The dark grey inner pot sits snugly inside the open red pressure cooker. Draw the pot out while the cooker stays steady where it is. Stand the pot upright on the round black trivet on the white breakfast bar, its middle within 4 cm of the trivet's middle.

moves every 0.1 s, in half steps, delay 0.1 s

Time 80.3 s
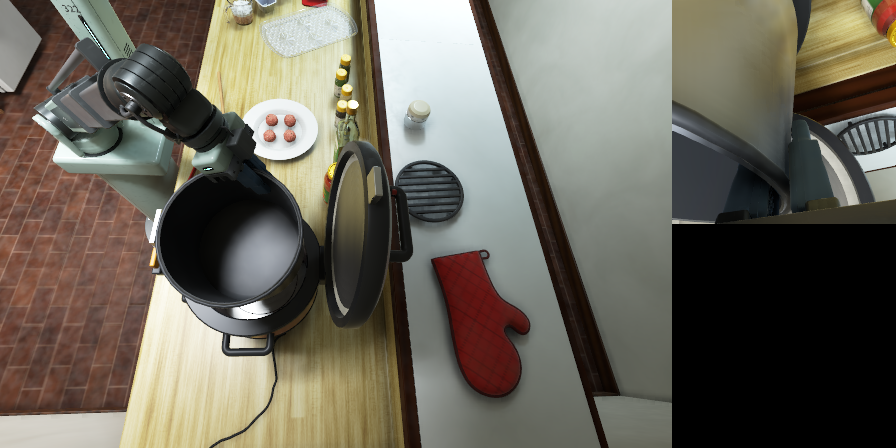C567 R479623317548587487518505598014e434589334

R500468548476498503500
R496464567482498502500
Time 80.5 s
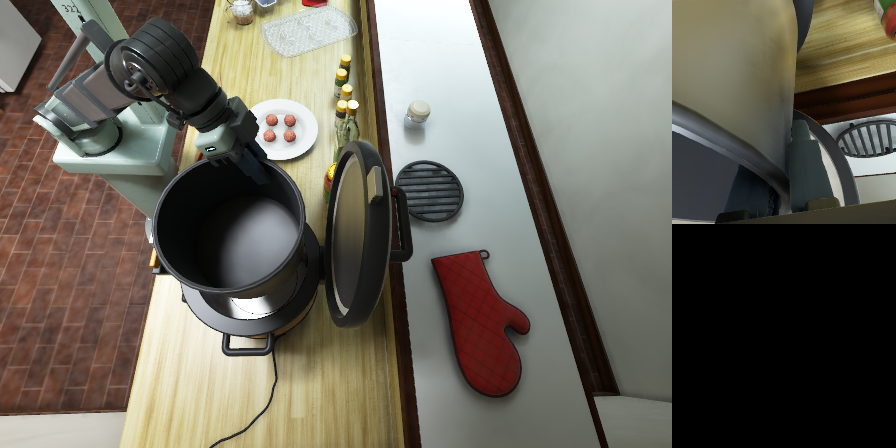C567 R480621321547586479517514598014e435587341

R492464587
R490468598494496500500
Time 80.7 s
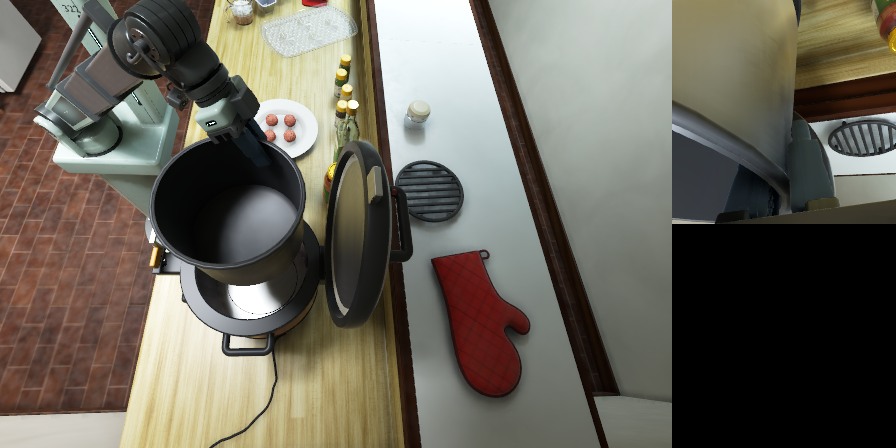C567 R479616331546585476517519597014e435583354

R489474608497494500500
R491478615497492500500
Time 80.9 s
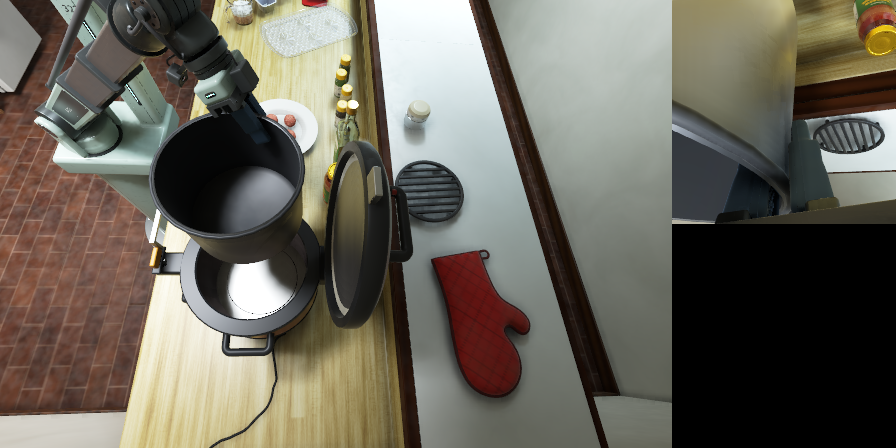C567 R478614339547585476515519597014e434582359

R499484615497492500500
R505490617497490500500
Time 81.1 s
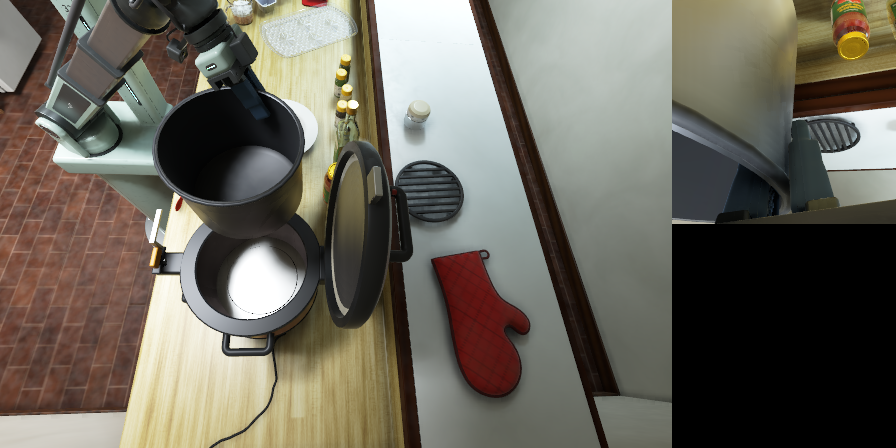C567 R477612351548585477513518597014e433580369

R517492615496488502500
R530496610496488502500
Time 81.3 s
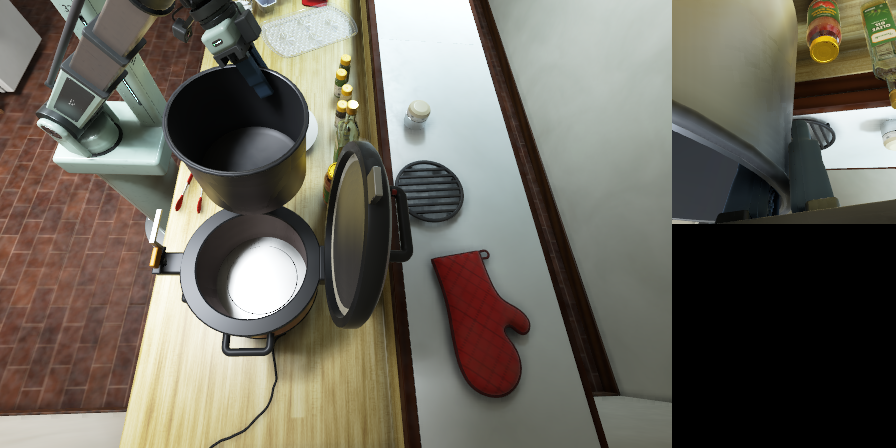C567 R478612366548585480509518598014e433580383

R548498608497486500500
R559498599497486500500
